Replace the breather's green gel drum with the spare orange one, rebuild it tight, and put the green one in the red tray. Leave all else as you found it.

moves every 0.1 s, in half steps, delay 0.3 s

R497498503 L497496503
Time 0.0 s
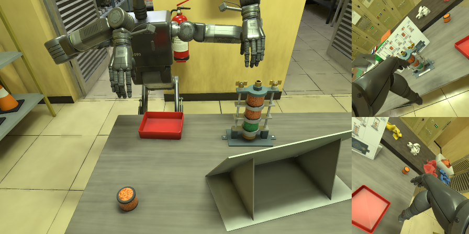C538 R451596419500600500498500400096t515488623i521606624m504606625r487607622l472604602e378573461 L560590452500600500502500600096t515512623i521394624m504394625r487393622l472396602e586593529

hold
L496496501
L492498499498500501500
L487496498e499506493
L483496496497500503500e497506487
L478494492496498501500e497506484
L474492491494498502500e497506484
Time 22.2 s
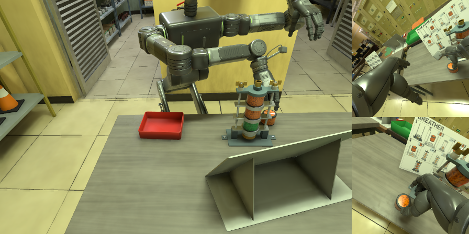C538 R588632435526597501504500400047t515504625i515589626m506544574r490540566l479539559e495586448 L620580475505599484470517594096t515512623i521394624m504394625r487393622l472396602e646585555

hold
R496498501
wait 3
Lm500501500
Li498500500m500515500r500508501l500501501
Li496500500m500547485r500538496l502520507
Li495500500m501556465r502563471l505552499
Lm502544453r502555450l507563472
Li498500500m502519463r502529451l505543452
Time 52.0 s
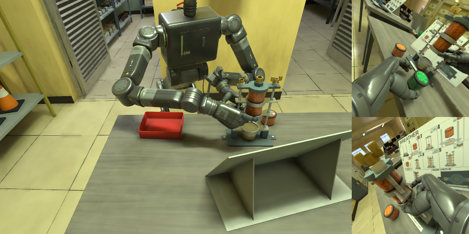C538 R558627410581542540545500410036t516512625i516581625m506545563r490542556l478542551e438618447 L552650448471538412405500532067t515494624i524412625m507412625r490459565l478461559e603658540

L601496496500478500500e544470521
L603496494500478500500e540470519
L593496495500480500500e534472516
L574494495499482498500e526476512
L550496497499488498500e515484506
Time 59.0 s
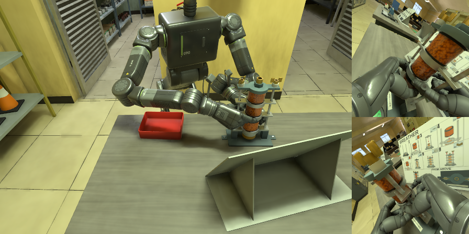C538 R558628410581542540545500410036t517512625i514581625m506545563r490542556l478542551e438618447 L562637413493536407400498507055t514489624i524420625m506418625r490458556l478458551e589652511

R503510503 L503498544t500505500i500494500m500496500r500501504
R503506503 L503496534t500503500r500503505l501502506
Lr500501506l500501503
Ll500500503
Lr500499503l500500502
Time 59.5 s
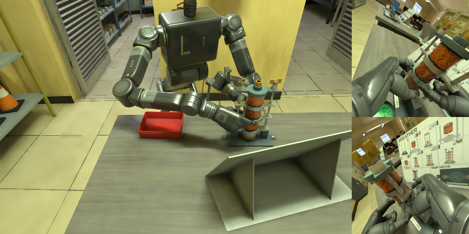C538 R558631410582542540544500410035t516513625i513581625m506545563r490542556l478542551e438619448 L563637420493536407400498507067t514494624i524413625m506413625r490458559l478459553e590654515

Lr500500502
R504506505t501523496i504477496 L503498516502500499500e507500502
Rt499500500i500499500 L504496541503500497500l501500501e516504516
R504504505t500499500i500501500 L512486558508506494500r500500501e532500525
Rt500499500i499502500 L524468556512516490500e549490524
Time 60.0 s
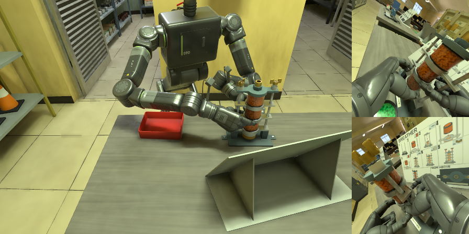C538 R558631410582542540544499410035t516512625i513581625m506545563r490542556l478542551e438620448 L563637420493536407400498507067t514495624i524412625m506413625r490459565l478460558e590654516

R501500504t501499500i499502500 L536454540518524487500l500501501e564474514
Rt501499500i500502500 L540446526520530486500e571464503
Rt501492499i501508500m500499504r500500503l500499503 L541442518522532486500e571454497
Rt500488499i502514500m500498507r500499504 L538442517522532486500e569450494
R498494501t499487500i502516500m500499509r500498507l501498506 L538440517522532486500e566444494
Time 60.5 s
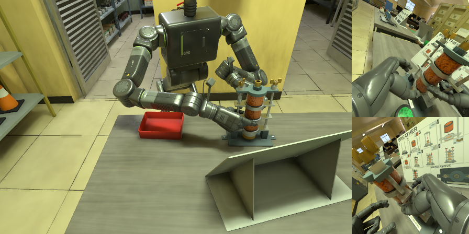C538 R558632410581542540544500410041t516509624i513584625m506545563r490542556l478542551e438620448 L567632431486546412402504518067t514495624i524412625m506413625r490460566l479461559e599653520

Rt498493500i501508500l500499503 L538442517521532485500e563442497
R490490498i501500500m500501504r500500504 L539442515521532485500e558438498
R473482489m500500502r500500502l500500502 L539442515522532486500
R455472481m500500502r500500502 L537442516522532486500
R442466475 L536442514524532485500
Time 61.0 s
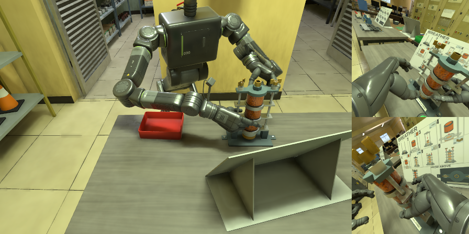C538 R558631410581542540544500410061t515495624i515600625m506543572r490540563l478540556e438620448 L576619436470563428411509545067t514494624i524412625m506413625r490460566l479461559e616641520

R441462479498500501500r500500502l500500502 L536442514524532485500
R442456484495500504500e460468502 L536444514522532486500
R445444500489500512500e456452501 L536444514522532486500
R451430520481502521500l501499501 L536442514522532486500e528434492
R460422539476502528500 L533446514521530488500e530428498
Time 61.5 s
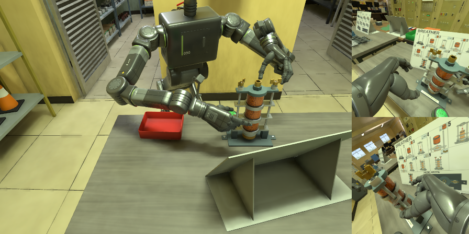C538 R547625405581543540544500410059t515496624i515598625m506544574r490541566l478540558e431617449 L585606440463579452427507568067t514494624i524412625m506413625r490460566l479461559e627625519

R465420545475502529500 L527456514518524490500e529432507
R466420547476502531500 L518470509510516494500e521450509
R465418545476500531500 L508484504505508496500
R463418547476500531500
R463420547475500529500
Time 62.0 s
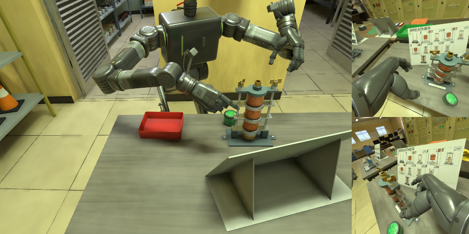C538 R536609410572563530543493410059t515496624i515598625m506544574r490541566l479539560e421602449 L593595444462589475446501584067t514494624i524412625m506413625r490460566l479461559e634609518

R468426543478502527500
R474440535482500523500
R484460524487500516500
R493480514
hold
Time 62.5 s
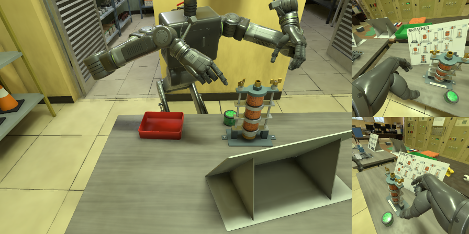C538 R526591420555582514544485412059t515496624i515598625m506544574r490541566l479539560e417587449 L593594444463590477448500585067t514494624i524412625m506413625r490460566l479461559e635606519

R498498501
L498496504
L498496504
hold
hold
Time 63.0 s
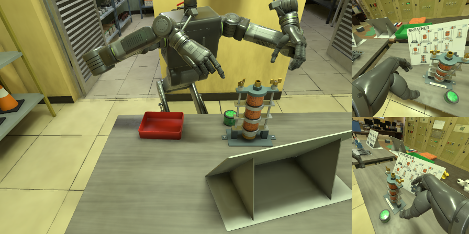C538 R525588422551586511545484412059t515496624i515598625m506544574r490541566l479539560e417583449 L593594444463590477448500585067t514494624i524412625m506413625r490460566l479461559e635606519

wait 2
Li499499500
Lt501504501i498495501m499511498
Lt501510500i495488500m499533482
Lt501515499i494485499m499540463
Lt500514498i493488498m500531458
Li498494498m500512470
Li498498499m501504487
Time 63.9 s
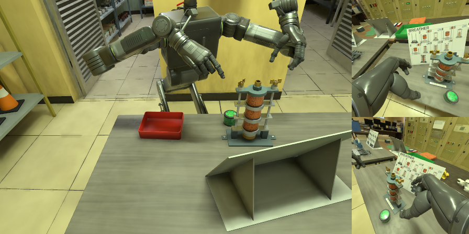C538 R525588422551586511545484412059t515496624i515598625m506544574r490541566l479539560e417583449 L593594444463590477448500585067t515501625i521403626m506435616r490460566l479461559e635606519

Lm501501493
hold
R501496502498500501500t501507500i500493500 L496496498499504498500t500495502i499506501
R508496501497500505500t501512500i500488500 L491494489496512493500t500489502i499512501
R516496500492500509500t500513501i500487501m500500499r500500499l500501499 L485490479495520488500t500489501i499512500
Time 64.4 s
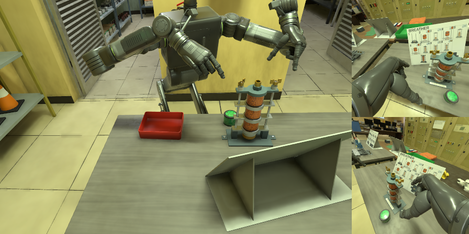C538 R525588422551586511545484412059t515496624i515598625m506544574r490541566l479539560e417583449 L593594444463590477448500585071t515512623i516397625m506457576r490460566l479461559e635606519

R523494499489500512500t500502500i500498500m501500500r500499500l500501500 L481488469493526482500t500488500i500506499
R527494498486502514500t500502500i500498500m500500501 L479486466492530481500t500492500i500506499
R530492498486502517500t501514499i501485499m500500499r500500499l500500499 L477486464490532479500
R531494500484502519500t500501500i500498500m499500500r499500500l500499500 L477486464489532481500t500497498
R531492500484500519500t500499500 L477486464489532481500t500499500i500505500m500500499
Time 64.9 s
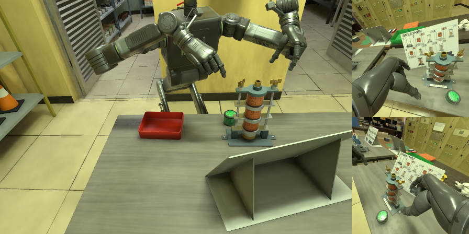C538 R527588421546588507546483413042t515508625i515585626m506544574r490540566l479539559e421581447 L591592440467592479458506591053t515501626i515410625m506457575r490460566l479461559e634605516

R530496498484502519500r500500501l500500501 L479486466489532481500t501483500i502519499m500500497r500500498l500500498
R530494498486502517500 L479486466490532479500t500497500i500499500m500500499r499500500l501500500
R530494498484502516500 L476488465490532479500i500495500m500500501
R530492498483500517500 L476486465490532479500r500500501l500500501
R528494500486500517500 L476486465492532481500m500500501
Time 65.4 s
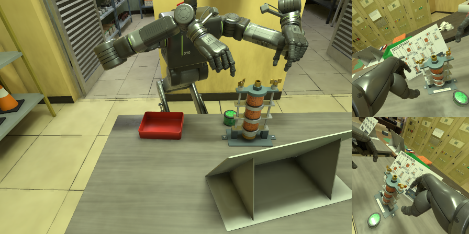C538 R535587420531595494548478415040t515509624i515584625m506543574r490540566l478539560e432575444 L586590430478595479489519598033t515488625i516425625m506457573r490460565l478461559e630603509

R528494500487500516500 L479486466492530481500
R523496499488502513500 L480488470491528484500
R517496499489502509500 L482490476491524486500
R508498501492500506500 L487492485494516490500
R504496502497500503500
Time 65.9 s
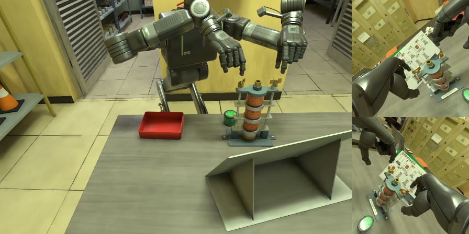C538 R542586419518597482551475418041t515508624i515585625m506543574r490540566l478539560e444569442 L582587421489597478519524595041t515491625i515415625m506457575r490460566l478461559e626599502

hold
L498498501
hold
hold
hold
R497500503
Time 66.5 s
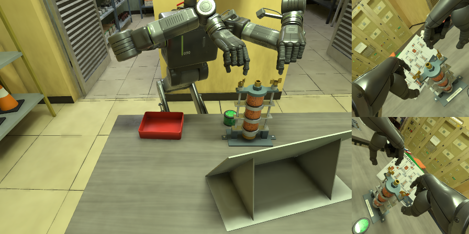C538 R544586419514597478551474418041t515508624i515585625m506543574r490540566l478539560e448566442 L580586418492597475529526592041t515491625i515415625m506457575r490460566l478461559e624598499

L498498501
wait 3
R485512523 L498512528
R474530543 L497530552
R474548543 L497548552
R489552527 L500552528
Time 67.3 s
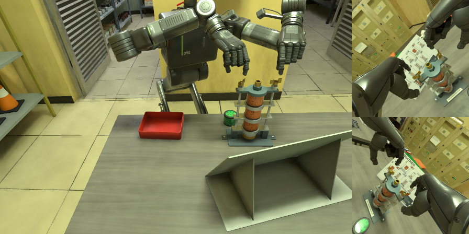C538 R544586419514597478551474418041t515508624i515585625m506543574r490540566l478539560e448567442 L580586418492597475529526592041t515491625i515415625m506457575r490460566l478461559e624598499

R515540511501500502500 L516538497
R538516502 L529518475
R545500485 L520500459
R533496467 L498498454
R505498454i500502500 L471498462i499498500
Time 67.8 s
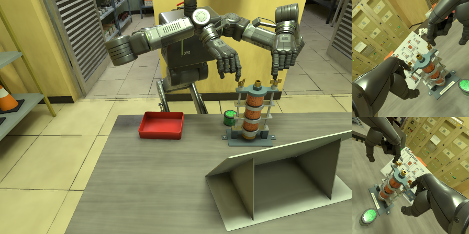C538 R541596426514597478551474418041t515508624i515585625m506543574r490540566l478539560e445571441 L580596425492597475529526592041t515491625i515415625m506457575r490460566l478461559e628606507

R477500451i500504500 L451498479i499496500
R454500471i500505500 L447498508
R443498498i499505500 L453498534i501496500
R452496530 L480498551
R472496550 L507498554
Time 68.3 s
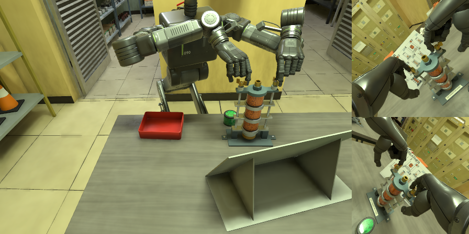C538 R547596418514597478552475418040t515508624i516582626m506543574r490540566l478539560e449572440 L580597417492597475529526592040t515492624i514417626m506457575r490460566l478461559e624605502

R504496554i499497500 L537496537i501503500
R532496544i499496500 L550496513i501505500
R550498518i500495500 L547498481i500506500
R553500492i501495500 L533500459i499506500
R537500466i502498500 L506500451
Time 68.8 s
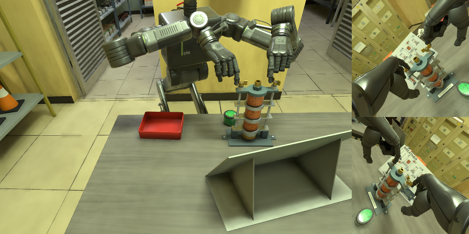C538 R538597422514597478551474418044t515508624i514590625m506543574r490540566l478539560e442572442 L576597424492597475529526592044t515492624i515409625m506457575r490460566l478461559e627606505

R513500450i502501500 L475500455i498499500e477488467
R480500451 L452502478i498497500
R456500467i501505500 L444500502
R445496497i500506500 L455498533i500496500
R448496525 L473496552i501498500
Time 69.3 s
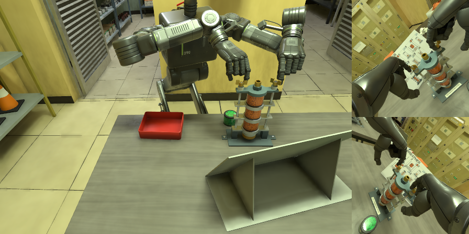C538 R548596421513597478552474418039t515508624i515580625m506543574r490540566l478539560e450571440 L582597418492597475529526592039t515492624i515420625m506457575r490460566l478461559e625605503

R472496547 L506496553i502500500
R500496555i499498501e507486502 L532496541i502503500
R532498544i499496501 L550498513
R549498524i500495501 L550498484i500506500
R552502493i501495500 L533500459
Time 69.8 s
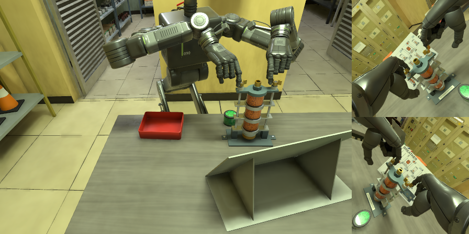C538 R538597420514597478551474418043t515508624i516590625m506543574r490540566l478539560e441572441 L575597423492597475529526592043t515492625i514410625m506457575r490460566l478461559e626606504

R541500468i502497500 L509500448i498503500
R514500451i501500500 L475500455
R484500450i501503500 L454502473i499498500
R457500468i500506500 L446502504i499496501
R444498492i499506500 L451498531i500495501
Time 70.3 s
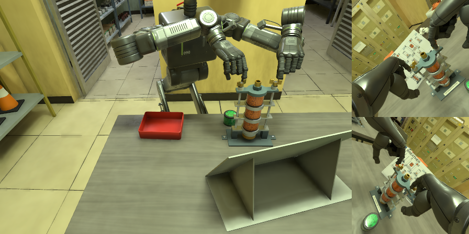C538 R547597424514597478551474418039t515508624i515581625m506543574r490540566l478539560e450570441 L583597420492597475529526592039t515492624i516419625m506457575r490460566l478461559e627605505

R448496523i498505500 L475498550
R468496546 L502498556i502500500
R500496555i499498500 L532498541i502503500
R527496548i500496500 L548496517
R548498522i500495500 L548498486i501506500
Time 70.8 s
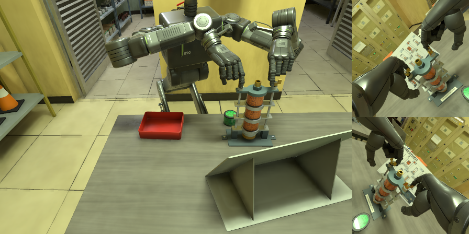C538 R540597418514597478552474418043t515508624i516589626m506543574r490540566l478539560e442572441 L575597420492597475529526592043t515491625i513411626m506457575r490460566l478461559e624605502

R554500496i501495500 L536500462i500505500
R541500468i502497500 L510500450i498503499
R517500452 L481500453
R483500452i501503500 L457500474i498497500
R459500464i500506500 L445500500
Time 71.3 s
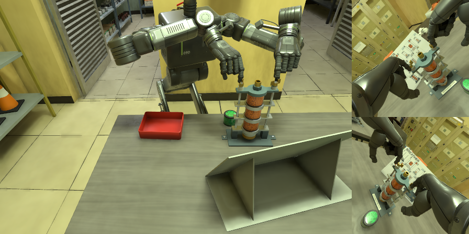C538 R544597425514597478551474418040t515508624i513583625m506543574r490540566l478539560e448570441 L583597423492597475530526592040t515492624i517418626m506457575r490460566l478461559e628606507

R447498493i500506500 L451498529i499495500
R447498518i499505500 L468498548i501497500
R469496544 L500498552
R494496552i499498500 L526496543
R508496540i499496500 L529496525i501505500
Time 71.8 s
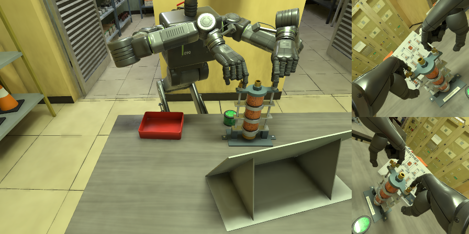C538 R543597417514597478552474418041t515508624i516586625m506543574r490540566l478539560e445572441 L576598418492597475529526592041t515491625i513414625m506457575r490460566l478461559e624605501

R507498520i500494500 Li500506500
Li500506500
Ri501495501
hold
R512498505 L510498497i499502500
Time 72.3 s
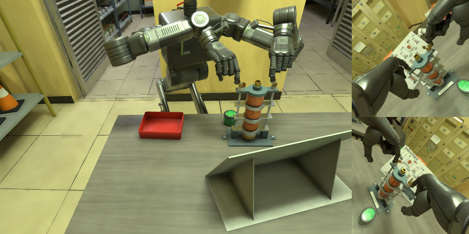C538 R539597424514597478551474418043t515508624i514588625m506543574r490540566l478539560e442571442 L578597426492597475529526592042t515492624i516413625m506457575r490460566l478461559e628607507

R530498511i501498500 L528498487
R539498506 L532500479
R532500494i502499500 L519500476i498499501
R521500482i502502500 L504500473i498497501
R520500478i503505500 L500502469i497493500
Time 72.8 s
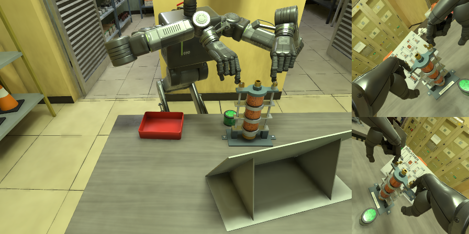C538 R541597425514597478551474418040t515508624i514584626m506543574r490540566l478539560e445571441 L580597425492597475530526592040t515492624i516418625m506457575r490460566l478461559e628607507

R523502475i503510500 L501504467i497488500
R523504475i503514501 L504506468i497483499
R523504478i502520501 L505508469i496477499
Ri503525501 Li496472499
Ri503530500 Li495466499
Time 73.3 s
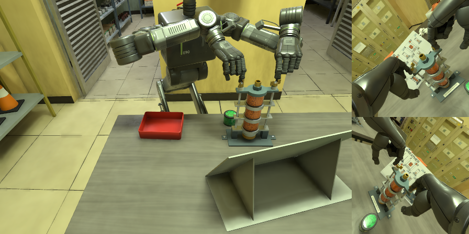C538 R545596423514596478551474418034t515508624i515571624m506543574r490540566l478539560e449571441 L581596420492596475530526592033t515491625i516431625m506457574r490460566l478461559e626606505

Ri503534499 Li495462498
Ri503537498 Li495459496
Ri504540497 Li495457495
R507506499i505543496 L506510485i495454493
R488506520i505546495 L508508494
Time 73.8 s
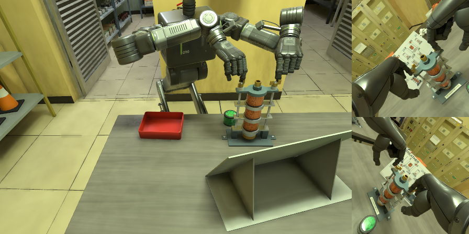C538 R546596422514596477550473418032t515508624i515568624m506543574r490540566l478539560e450571441 L581596419492596474530527591032t515491625i516433625m506457574r490460566l478461559e625606504

R482504528i506545493 L509508492i496455493
R490500516 L507506481i496458492
L506504474
Ri504520494 Li494459492
Ri503517495 L505506475
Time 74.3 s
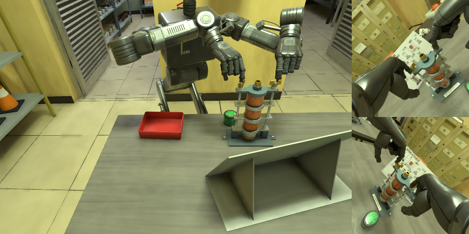C538 R543598426514597478551474418043t515508624i516590626m506543574r490540566l478539560e447571441 L582597420492596474531527591036t515491625i516425626m506457574r490460566l478461559e626606505

R502502493500500500500i502514496 L502502493500500500500t500495500i493462494
Ri501511497 Li492462494
Ri501509498 L501502489i492464493
Ri500505499
Ri500503500
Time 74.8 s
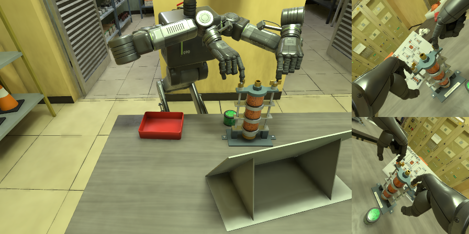C538 R542598428513597479551475418047t515508624i517598624m506543574r490540566l478539560e447571441 L582597421492596474532527591036t515491625i517425626m506457574r490460566l478461559e626606505

Ri499501500
Ri499499501
R498502491i499497501
Ri499495501
Ri499493500
Ri500492500
Ri500494500
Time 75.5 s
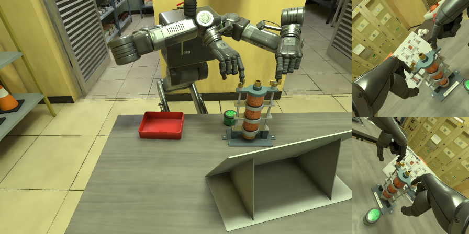C538 R543598428513597478551474418046t515508624i516596625m506543574r490540566l478539560e447571441 L582597421492596474533527591033t515487625i515423626m506457574r490460566l478461559e627606505

Ri500496500 Li495466494
L501500483
L500500479
L501500476
L501502473
hold
